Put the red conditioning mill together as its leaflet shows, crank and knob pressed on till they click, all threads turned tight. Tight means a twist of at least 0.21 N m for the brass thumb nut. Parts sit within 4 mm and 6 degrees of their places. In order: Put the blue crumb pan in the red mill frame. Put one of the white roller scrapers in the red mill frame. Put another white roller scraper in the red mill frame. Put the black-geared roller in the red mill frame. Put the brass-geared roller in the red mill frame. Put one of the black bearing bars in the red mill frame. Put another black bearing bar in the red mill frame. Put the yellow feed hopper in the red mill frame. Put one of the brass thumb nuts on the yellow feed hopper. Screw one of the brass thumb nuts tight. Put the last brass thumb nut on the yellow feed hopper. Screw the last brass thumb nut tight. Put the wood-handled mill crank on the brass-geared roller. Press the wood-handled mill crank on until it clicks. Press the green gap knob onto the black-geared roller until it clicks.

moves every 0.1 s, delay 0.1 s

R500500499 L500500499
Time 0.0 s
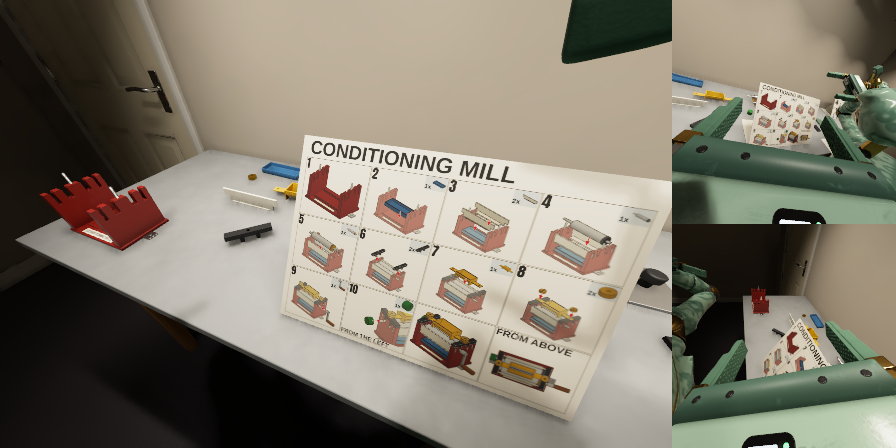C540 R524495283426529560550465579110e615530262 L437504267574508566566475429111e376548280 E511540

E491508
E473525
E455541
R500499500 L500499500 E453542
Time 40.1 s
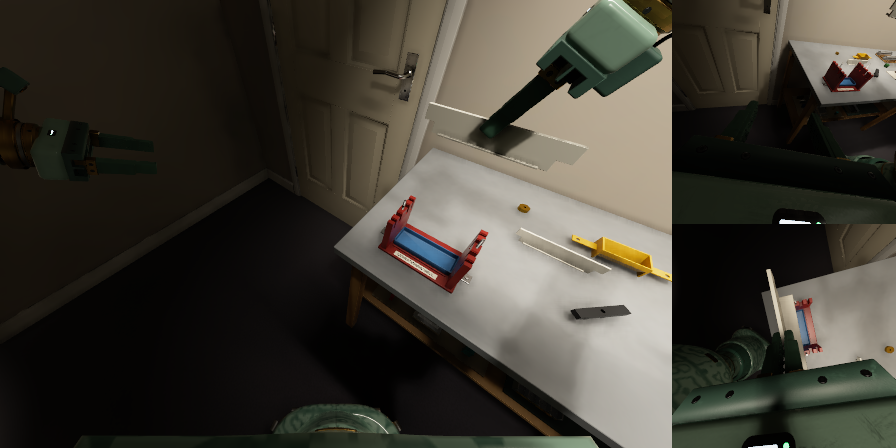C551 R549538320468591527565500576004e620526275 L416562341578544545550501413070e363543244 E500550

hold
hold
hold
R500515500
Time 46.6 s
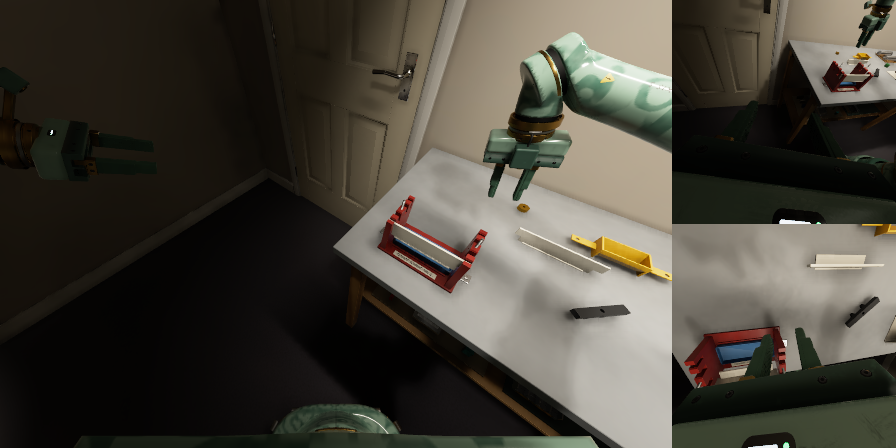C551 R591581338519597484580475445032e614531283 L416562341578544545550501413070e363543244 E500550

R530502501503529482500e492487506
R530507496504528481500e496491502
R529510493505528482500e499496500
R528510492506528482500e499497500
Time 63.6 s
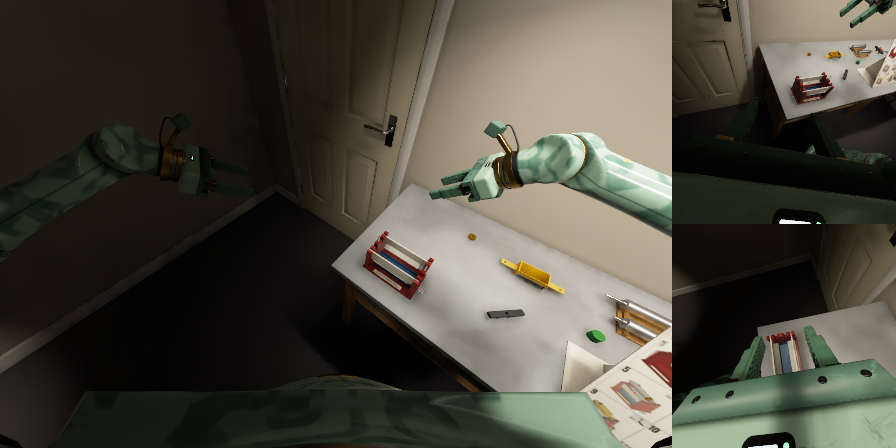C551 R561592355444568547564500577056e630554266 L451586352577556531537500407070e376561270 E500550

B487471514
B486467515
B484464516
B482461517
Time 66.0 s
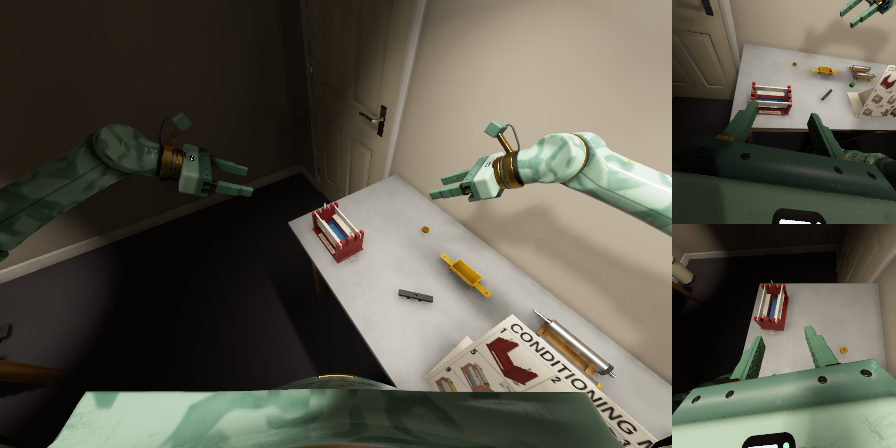C550 R561591355444568547564500577056e629554266 L450586352577556531537500407070e375561270 E500550

B498495502
hold
hold
hold
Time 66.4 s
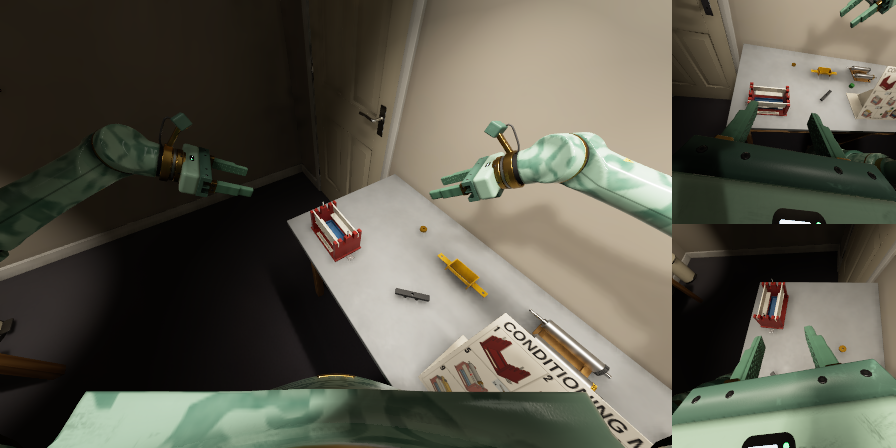C551 R561591355444568547564500577056e629554266 L451586352577556531537500407070e375561271 E500550

hold
hold
hold
hold
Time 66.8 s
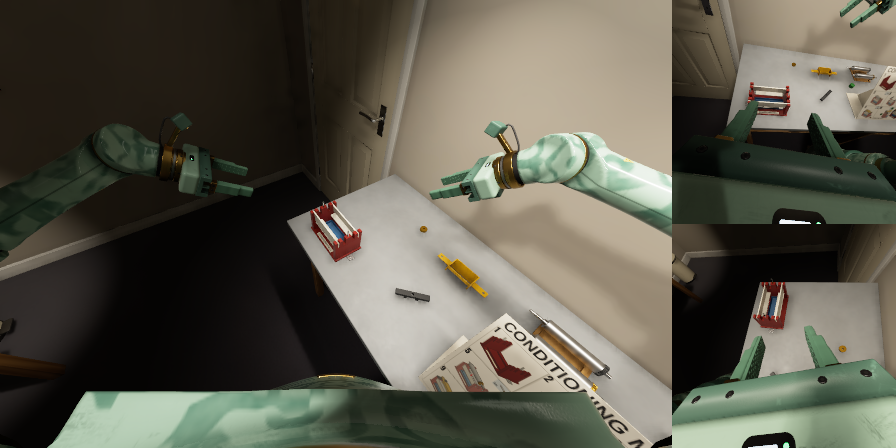C550 R561591355444568547564500577056e629554266 L451586352577556531537500407070e374561271 E500550

R506504496499500499500
R514509491498501498500
R526517483495502496500
R537524477493503494500
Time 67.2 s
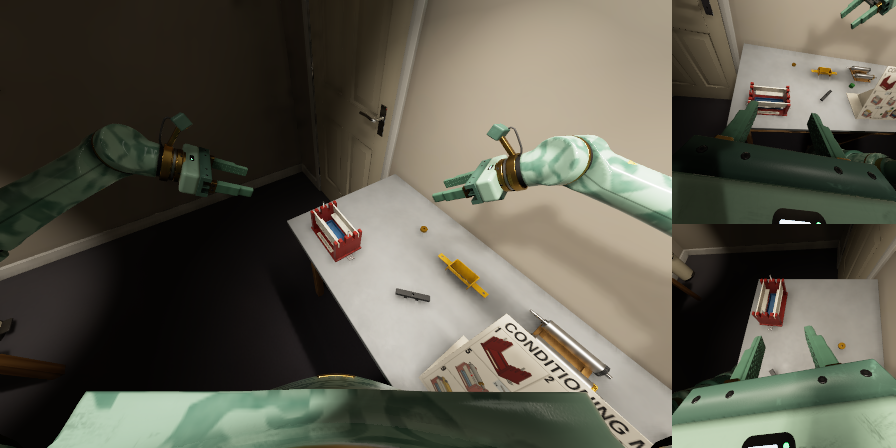C551 R565594352446570546565500576056e631553262 L451586352577556531537500407070e375561271 E500550

R546530472492504493500
R550533469491505492500
R551533468490505491500
R552534468490504491500
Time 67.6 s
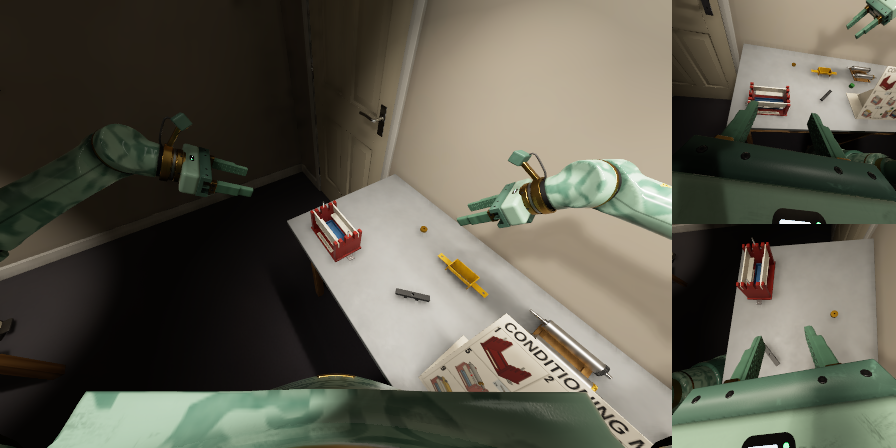C550 R585607340457581540570502571056e635550251 L451586352577556531537500407070e374561271 E500550

R552534468490504492500
R552533468490504492500
R552533468490505491500
R552533468490505491500
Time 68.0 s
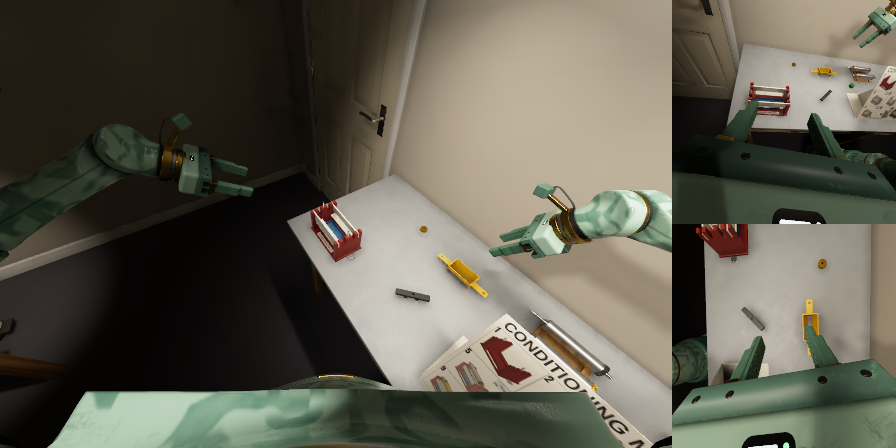C550 R607622327469590530574503567056e637547243 L451586352577556531537500407070e374561271 E500550

R551533467490504491500
R552533468490504491500
R552533468490504492500
R551532468491505492500
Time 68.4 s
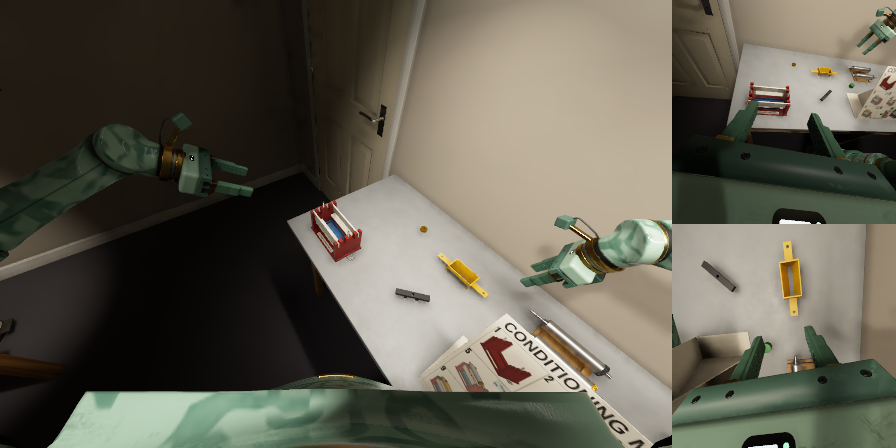C550 R629636314482597518579503561056e638547241 L451586352577556531537500407070e374561271 E500550

R551532468491505491500
R551532468491504491500
R547533470491504492500
R540534474492503493500
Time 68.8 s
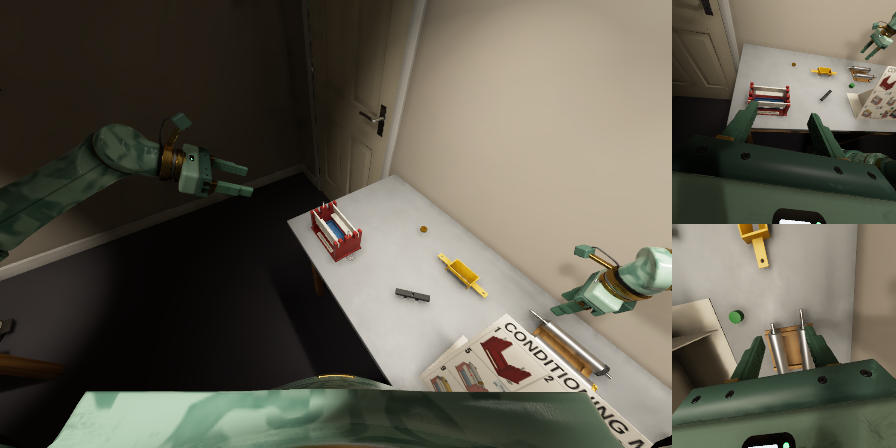C550 R650650300494600506583502556056e637552243 L451586352577556531537500407070e374561271 E500550

R525532484495502495500
R510527494498501497500
R501516500
hold
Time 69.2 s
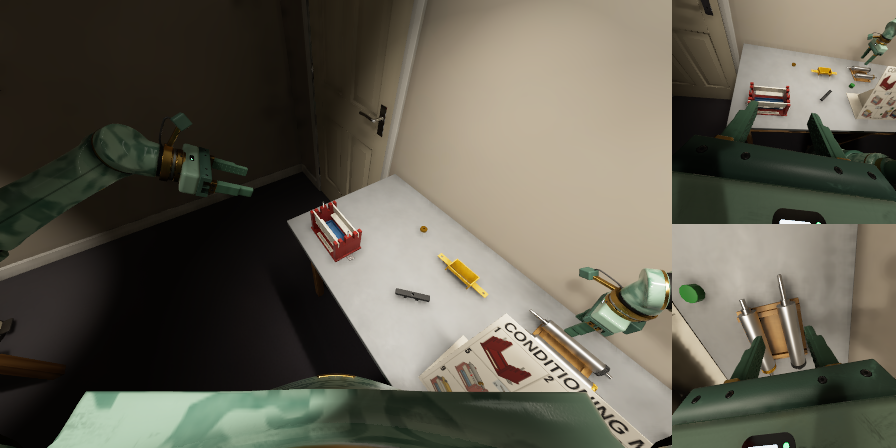C551 R659662294499600500585501553056e634559247 L451586352577556531537500407070e374561271 E500550

R500500500
hold
hold
hold
R501503501
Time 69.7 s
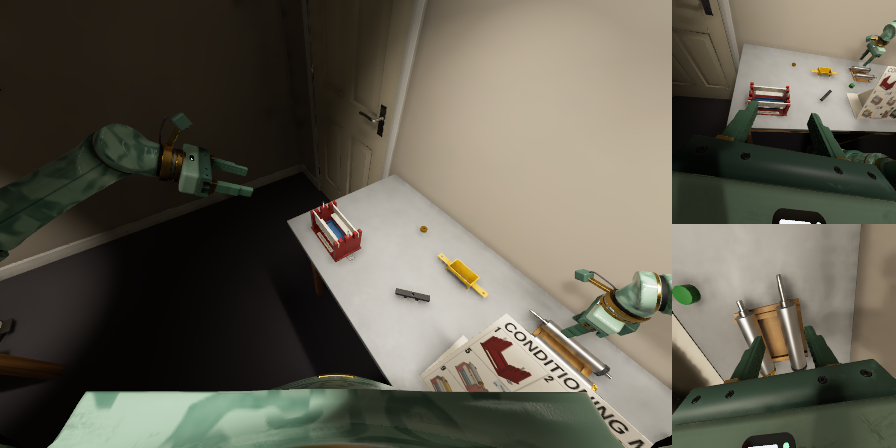C551 R659663295500600500585500553056e634559247 L451586352577556531537500407070e374561271 E500550

R502508501
R503516500
R505523500e490518513
R505525500
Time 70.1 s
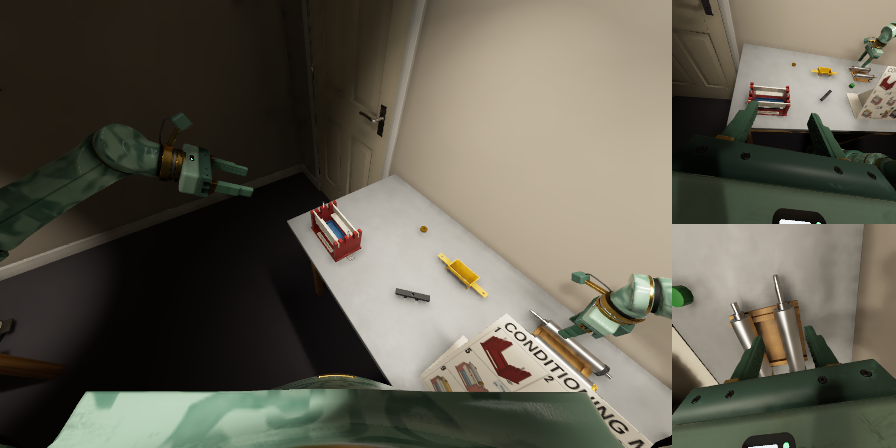C550 R661669295500600500585500553056e632565251 L451586352577556531537500407070e374561271 E500550

R504523501
R501520500
R500516500
R500511500
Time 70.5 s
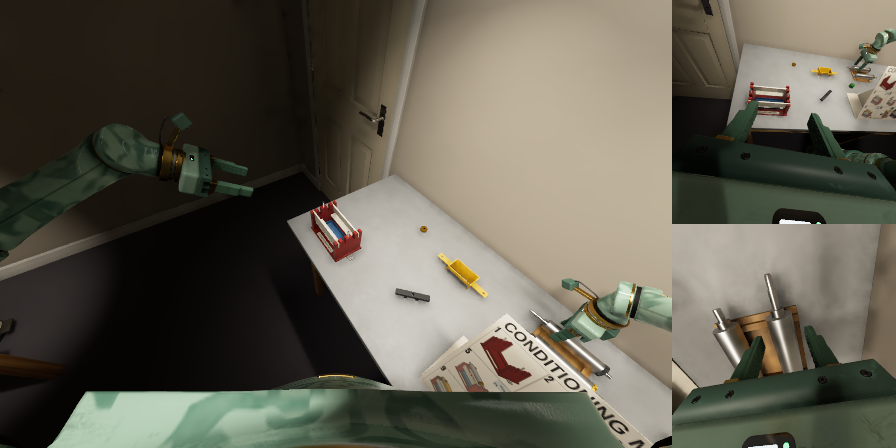C550 R662678295500600500585500553056e626574255 L451586352577556531537500407070e374561271 E500550

R500507500
hold
hold
hold
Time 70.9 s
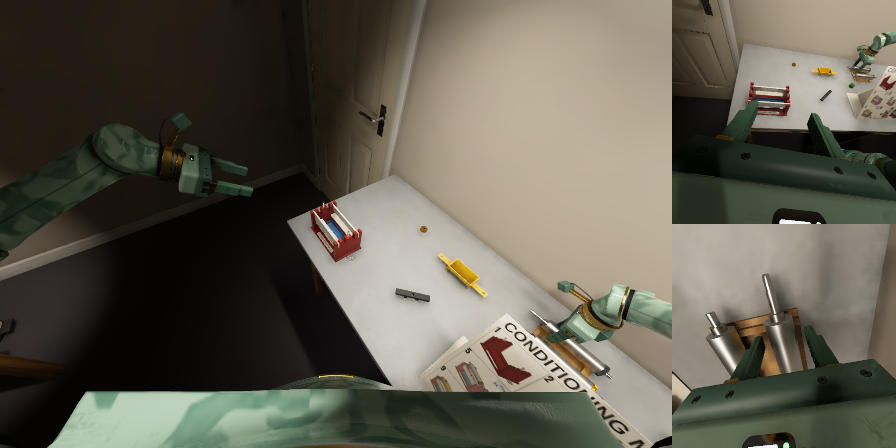C550 R662680295500600500585500553056e625576256 L451586352577556531537500407070e374561271 E500550

hold
R500500500501500500460
R500500500501500500460
R500500499500500500460
R501499499500500500490
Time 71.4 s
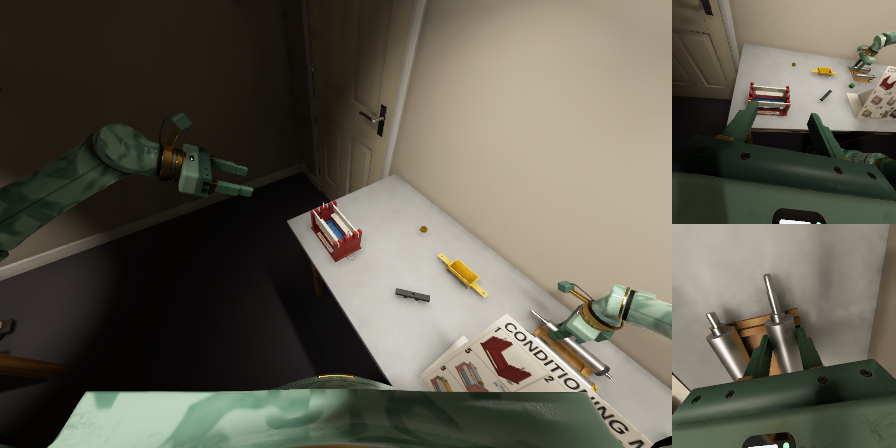C550 R662680295500600501585500553034e625576256 L451586352577556531537500407070e374561271 E500550

R501499499500500500490
R500499499500500500490
hold
hold
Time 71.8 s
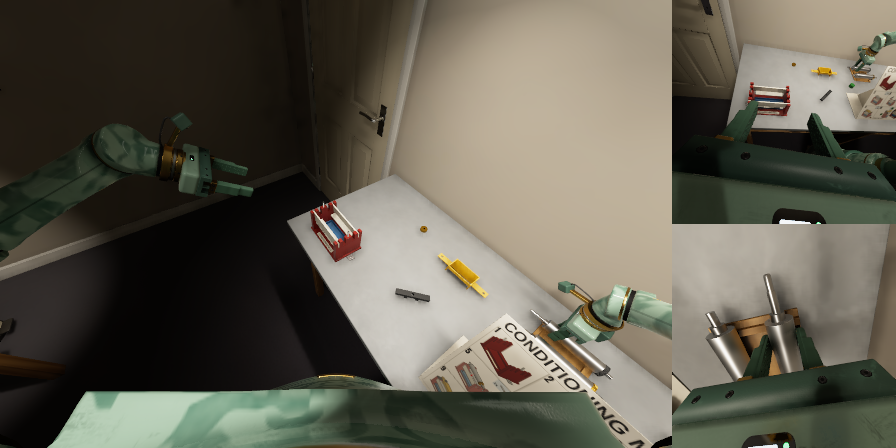C551 R662680295500600500585500553034e625576256 L451586352577556531537500407070e374561271 E500550

R500499500
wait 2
R500495500
R500489500
R499479501
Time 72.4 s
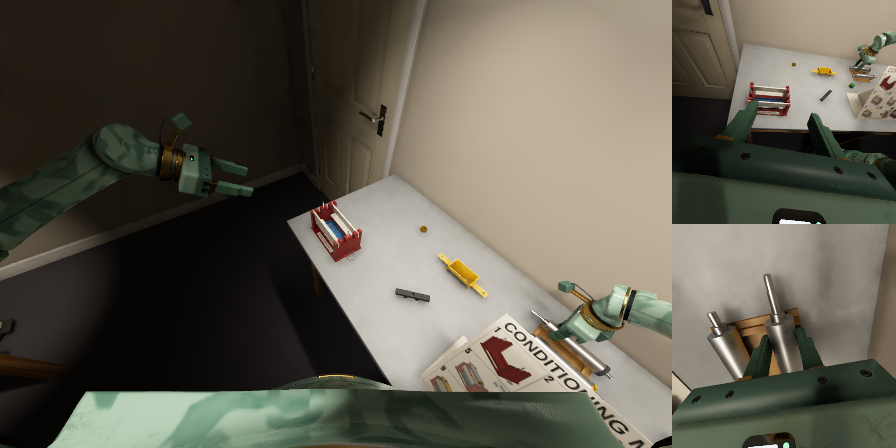C551 R661678295500600501585500553034e626574255 L451586352577556531537500407070e374561271 E500550

R493473503499498500500
R479472509499495500500
R465477515499493500500
R455481521500492500500
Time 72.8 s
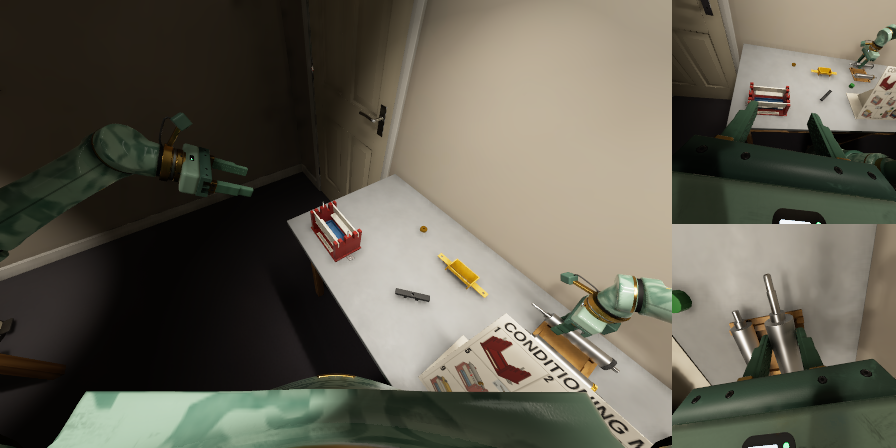C550 R653668299500600500581500558034e632563251 L451586352577556531537500407070e374561271 E500550

R449484523500490500500
R446485524500489500500
R446486524500490500500
R446485525500490501500
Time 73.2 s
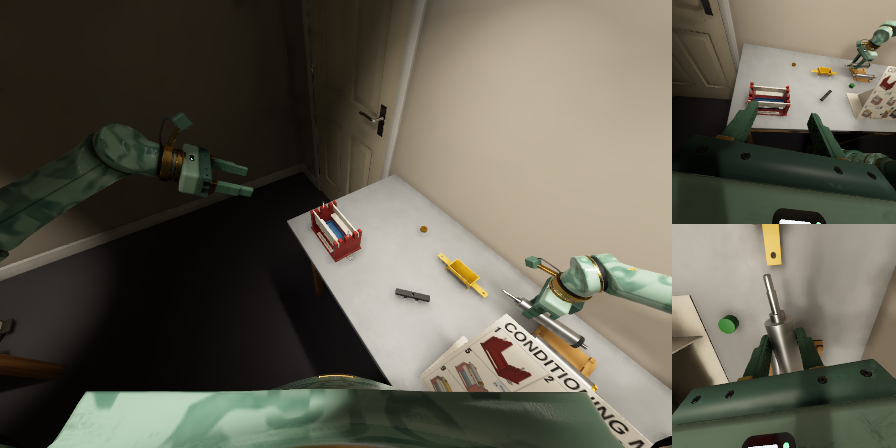C551 R632662309500600501572499570034e632560253 L451586352577556531537500407070e374561271 E500550

R446485525499490501500
R446486524499489500500
R446486523500489500500
R446485521500490500500
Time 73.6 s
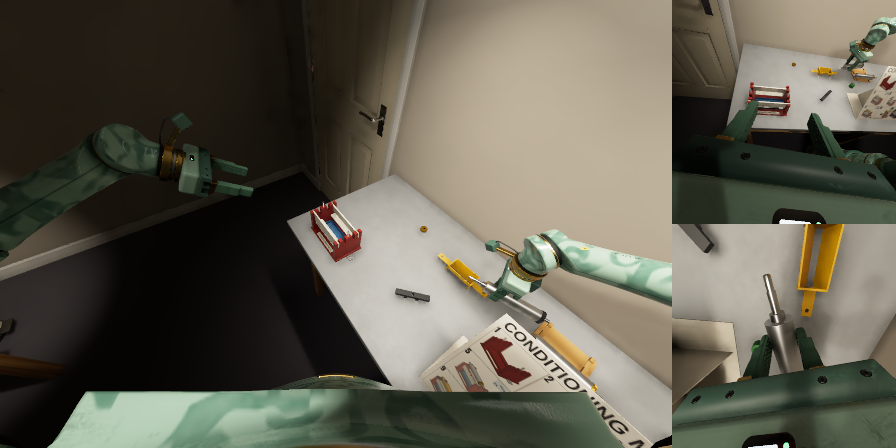C551 R609657319500600500560500580034e629562261 L451586352577556531537500407070e374561271 E500550

R445485519500490500500
R444485516500490500500
R444486512500489500500e483502527
R443486508500489500500e481501528
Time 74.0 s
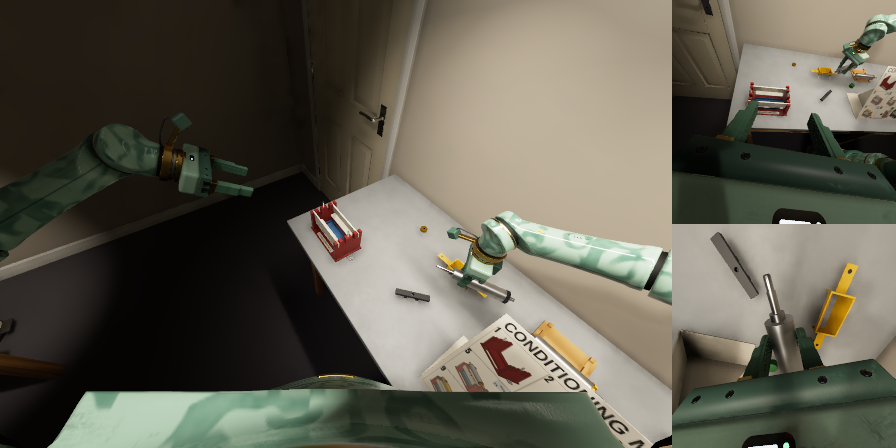C551 R585651326500600500547500588034e623564272 L451586352577556531537500407070e374561271 E500550

R443485505500490500500
R442485503500490500500
R441486500499489500500
R441486499499489500500
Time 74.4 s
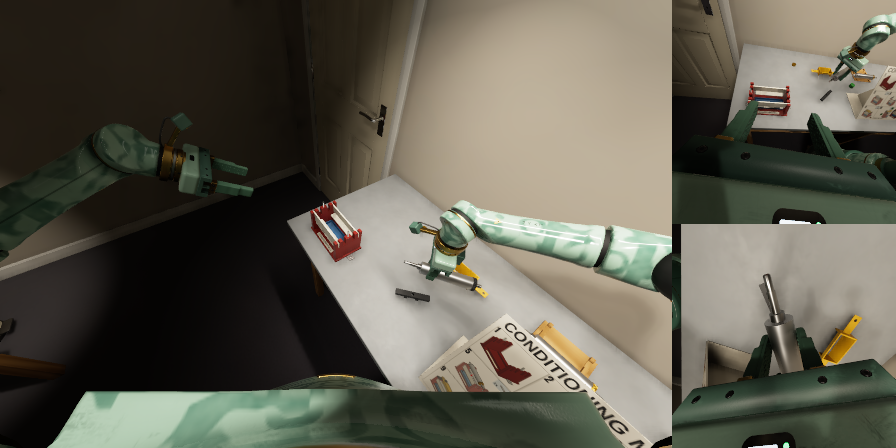C551 R561646327500600500533500594034e613565283 L451586352577556531537500407070e374561271 E500550

R441485499500490500500
R441485499500490500500
R441485499500489500500
R442485499500489500500
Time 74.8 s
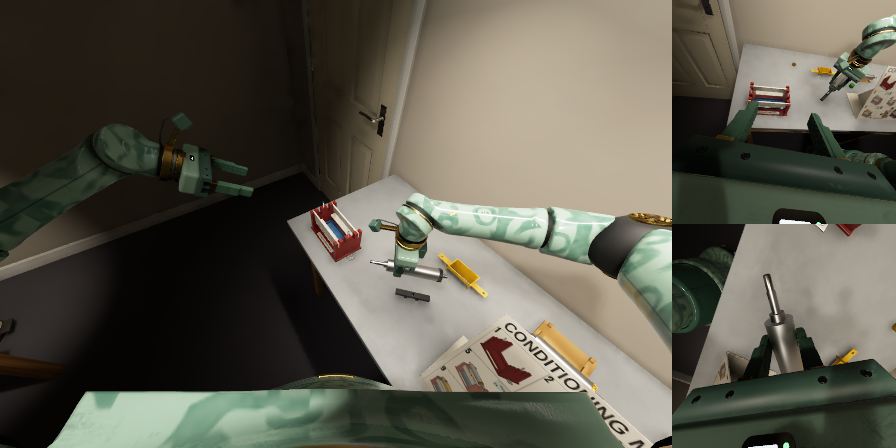C551 R536640327499600500518501598034e598566295 L451586352577556531537500407070e374561271 E500550

R442485499500490500500
R446487499500491499500
R452488499500491499500
R466490499501493500500
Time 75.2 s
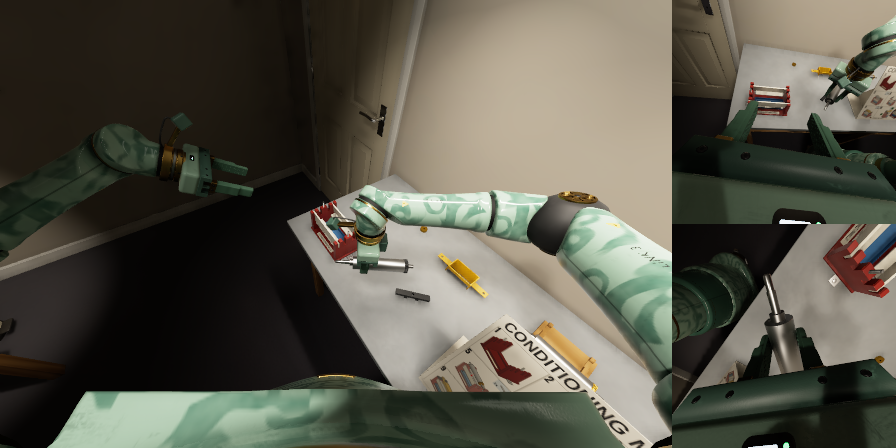C551 R513635327500600499504501600034e580564303 L451586352577556531537500407070e375561271 E500550

R479493499
R491496499500499500500
hold
hold
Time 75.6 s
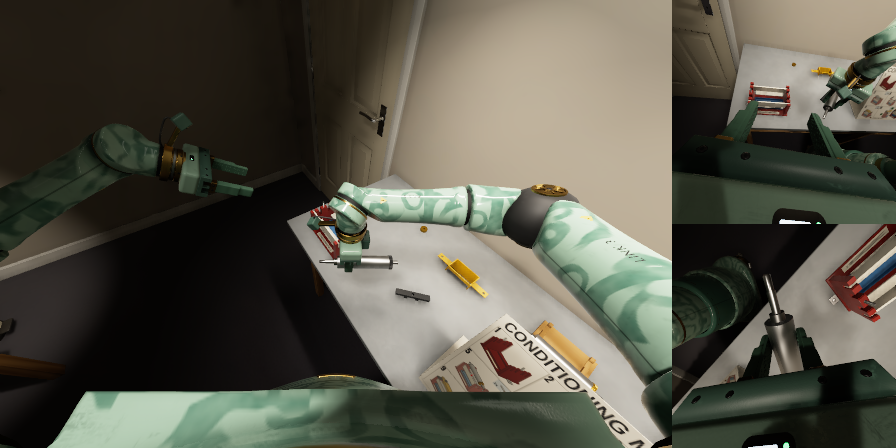C551 R508634327500600500501500600034e575564305 L451586352577556531537500407070e374561271 E500550

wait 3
R501499499
hold
hold
R501498499
hold
hold
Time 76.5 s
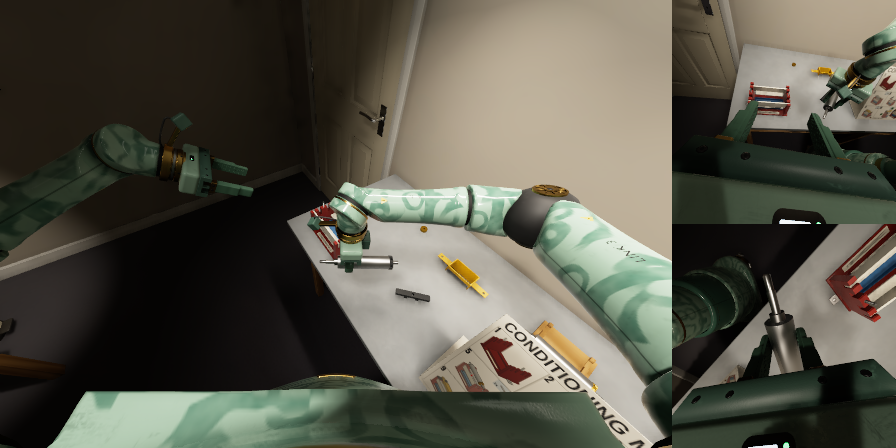C551 R508634327500600500501500600034e575564304 L451586352577556531537500407070e375561271 E500550

B501503497
B504508492
B507514486
B509519481
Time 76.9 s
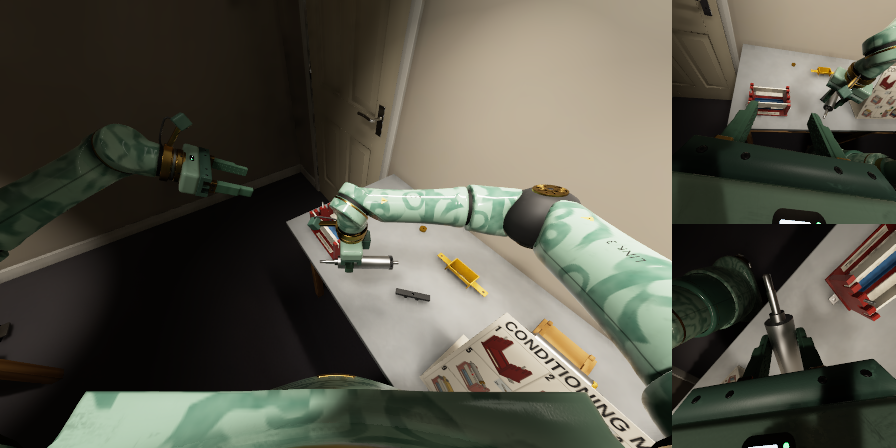C550 R508634327500600500501500600034e575564305 L450586352577556531537500407070e374561271 E500550

B512525475
B515531470
B517536465
B520541459
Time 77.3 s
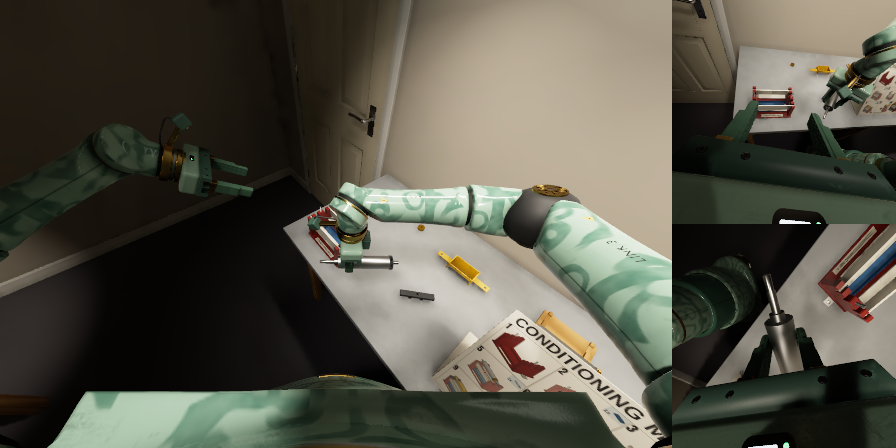C550 R508634327500600500501500600034e575564305 L450586352577556531537500407070e374561271 E500550

B523545455
B525549451
B526552448
B528555445
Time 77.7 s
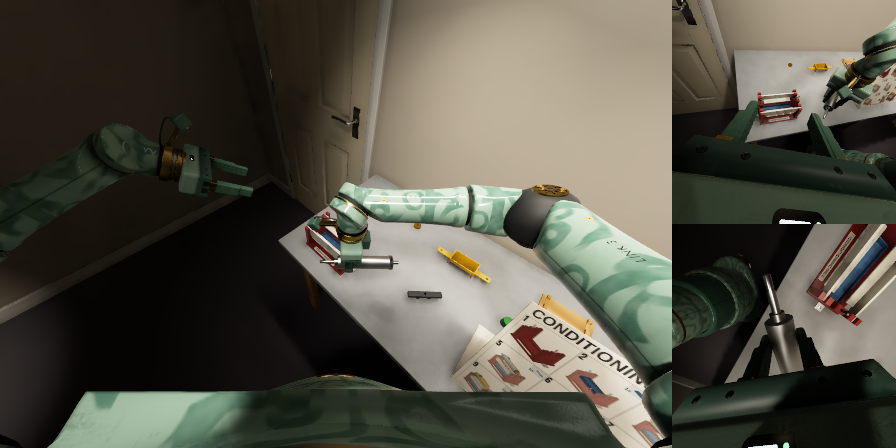C551 R508634327500600500501500600034e575564305 L451586352577556531537500407070e374561271 E500550

B530558442
B531560439
B532562437
B533564437
